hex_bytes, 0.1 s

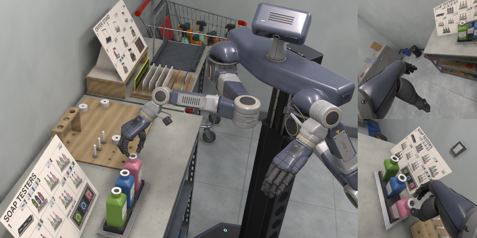R -100 1084 1333, -2 100 -1, -88 -3 -47, 29, tips 15 25 125, 24 69 125, 7 69 126, -10 40 64, -22 38 57. L 352 906 1008, 0 100 0, 80 0 60, 96, tips 15 12 123, 21 -106 124, 4 -106 125, -13 -107 122, -28 -104 102. Base. Camera 1286, 4 57 82, 100 -6 0

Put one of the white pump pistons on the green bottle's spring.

7DC80379A800800800BB68008008008008008008008008008017FD810809802817800800800800800800000800800800800800800800800800800800800800800800800800800
